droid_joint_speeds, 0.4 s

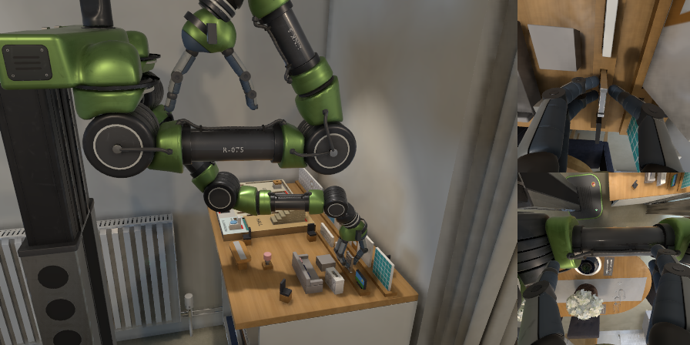R joints 5 80 131 3 109 -3, 243 -240 1493, 0 0 -100, 100 0 0, 126, tips 0 -75 146, 12 74 147, -12 74 147. L joints -18 33 61 -14 -55 -158, 706 43 894, 0 0 -100, 100 0 0, 13, tips 0 15 146, 12 -15 147, -12 -14 147. Torso joints 688. Base. Camera 168 -936 1636, 21 90 -37, 97 -22 1

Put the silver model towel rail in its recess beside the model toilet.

[0.00, 0.00, 0.00, 0.00, 0.00, 0.00, 0.00, 0.000, 0.000, 0.000, 0.000, 0.000, 0.000, 0.000, 0.000, 0.000, 0.00, 0.00, -0.04, -0.01, 0.03, 0.01, 1.00, 0.000, -0.011, 0.000, 0.000, 0.014, 0.000, 0.000, 0.015, 0.000, 0.000, 0.000, 0.000, 0.000]
